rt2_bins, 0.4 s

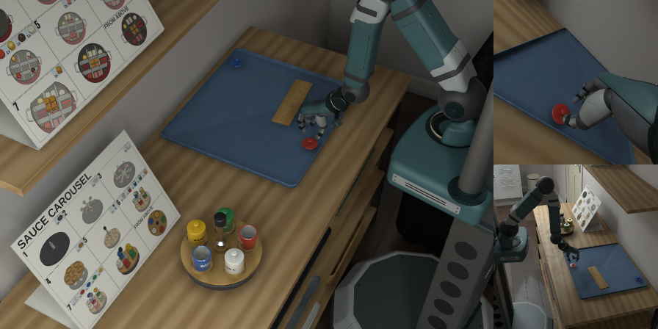R 448 45 59, 0 0 -100, 100 8 0, 18, tips 15 24 124, 15 70 126, 6 43 74. Base. Camera -294 1330 1473, 42 -55 -73, -79 -61 0

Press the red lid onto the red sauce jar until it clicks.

0 128 128 108 128 128 128 233 128 132 128 128 123 128 128 128 128 128 128 128
